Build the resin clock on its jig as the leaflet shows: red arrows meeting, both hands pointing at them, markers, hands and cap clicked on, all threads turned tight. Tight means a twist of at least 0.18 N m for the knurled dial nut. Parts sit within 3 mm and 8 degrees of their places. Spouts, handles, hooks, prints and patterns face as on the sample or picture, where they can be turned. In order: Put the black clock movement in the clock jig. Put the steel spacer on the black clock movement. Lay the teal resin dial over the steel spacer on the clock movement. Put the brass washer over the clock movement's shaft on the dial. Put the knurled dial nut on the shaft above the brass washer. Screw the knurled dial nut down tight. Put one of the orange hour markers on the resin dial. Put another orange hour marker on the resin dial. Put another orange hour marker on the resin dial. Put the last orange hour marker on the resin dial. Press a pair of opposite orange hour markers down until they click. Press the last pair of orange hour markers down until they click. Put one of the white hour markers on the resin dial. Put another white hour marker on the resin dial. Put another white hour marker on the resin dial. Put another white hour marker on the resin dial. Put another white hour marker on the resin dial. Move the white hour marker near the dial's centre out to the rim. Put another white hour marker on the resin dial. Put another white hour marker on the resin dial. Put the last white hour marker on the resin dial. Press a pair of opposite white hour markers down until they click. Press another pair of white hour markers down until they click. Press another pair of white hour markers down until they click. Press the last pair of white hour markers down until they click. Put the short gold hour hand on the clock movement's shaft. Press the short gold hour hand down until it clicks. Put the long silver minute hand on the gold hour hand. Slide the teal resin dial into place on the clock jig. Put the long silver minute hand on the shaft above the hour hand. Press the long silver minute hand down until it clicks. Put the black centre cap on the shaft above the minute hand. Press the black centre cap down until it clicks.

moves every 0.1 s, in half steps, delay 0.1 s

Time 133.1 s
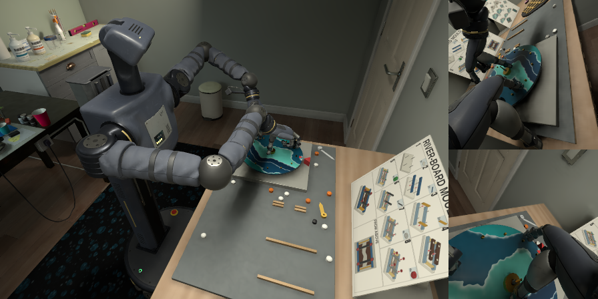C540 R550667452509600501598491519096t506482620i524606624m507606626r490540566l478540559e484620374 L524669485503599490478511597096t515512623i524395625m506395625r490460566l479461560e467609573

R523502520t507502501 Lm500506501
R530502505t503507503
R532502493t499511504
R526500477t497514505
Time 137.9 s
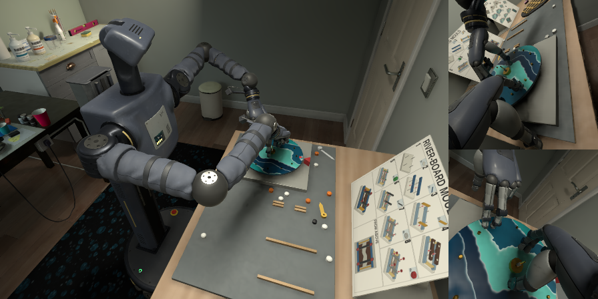C540 R541666451503600505553494585051t515507625i524572626m506573625r490540566l479539559e481623362 L524670485503599490479511597096t515512623i524394624m506392625r490460566l479461560e467609573

R492504498497466501500t500511500
R495504496496466501500t500503500i500499500m500499500e505506518
R495502496496466501500t501513498i499494498m500493498r500501498l500501498 Lm500509502
R495502496496466501500t500504500i500501500m500500501r500500499l500501500
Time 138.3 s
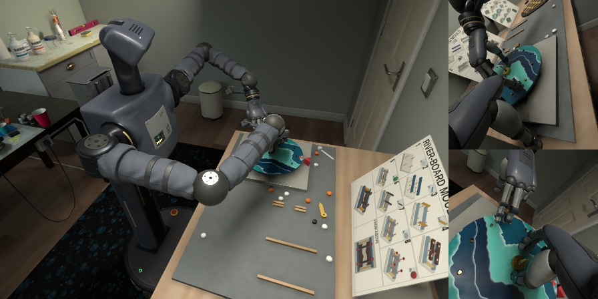C540 R540666450502600504530496595039t515517625i523571625m506571625r490540566l479539559e482624364 L524670485503599490479511597096t515512623i524394624m506395625r490460566l479461560e467609573

R495504496495466503500t500508499i500499500m500498500
R496504494496468501500t499499500i501504501m500504501r500500501l500500501
R496506494496468501500e509492530 Lm500507502
R497506497497466501500e510484535
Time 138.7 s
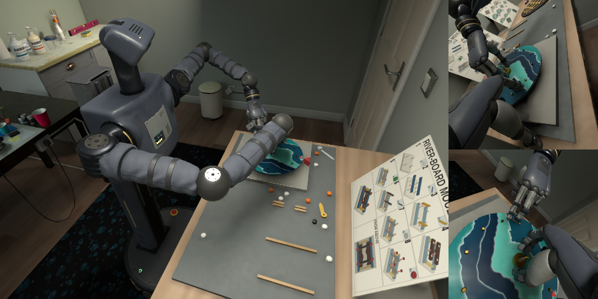C540 R539667448500600501506499600036t515521624i524572625m506572625r490540566l479540559e483625369 L524669485503599490479511597096t515512623i524394624m506395625r490460566l479461560e467609573

R498504499498466499500e509480537 Lm499507502
R500504500498464499500
R500502500498460499500 Lm499507502
R497502501500456500500 Lm500506502
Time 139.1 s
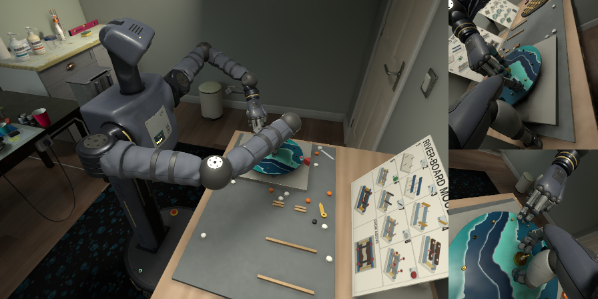C540 R539667448500600500479500598038t515520624i524573625m506573625r490540566l479540559e485622377 L524669485503599490479511597096t515512623i524394624m506395626r490460566l479461560e467609573

R496502501500456500500
R496502501500466500500
R496502499500482500500
R496502499 Lm499506501
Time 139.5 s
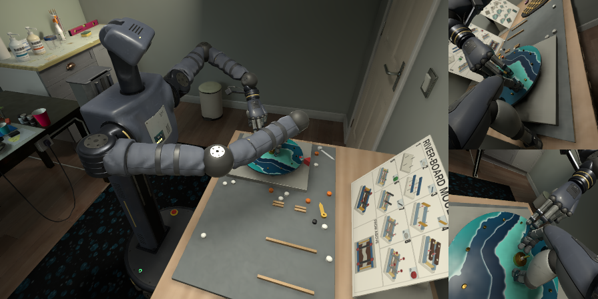C540 R539668448500600500456500590038t515520624i524573625m506573625r490540566l479540559e486621386 L524669485503599489479511597096t515512623i524394624m506394626r490460566l479461560e467609573

Lm499505501
Rt500508500i500491500m500492500
Rt500512500i500488500m500488500
Rt500512500i500489500m500489500
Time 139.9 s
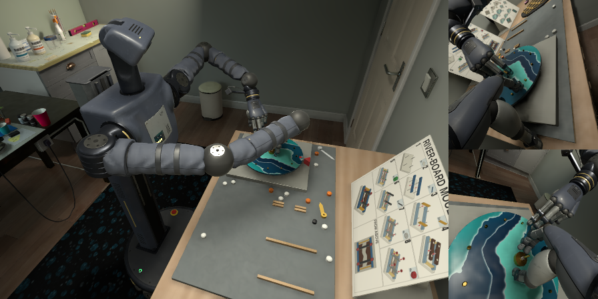C540 R539668448500600500456500590025t515526624i524566626m507566625r490540566l479540559e486621386 L524669485503599490479511597096t515512623i524394624m506395626r490460566l479461560e467609573

Rt501509498i499495498m500496498r500500499l500500499
Rt502518494i498493497m499493496r500500497l500500497 Lm500504501
Rt502523491i498491496m499490494
Rt502517495i499493498m499492497r500500497l501501497
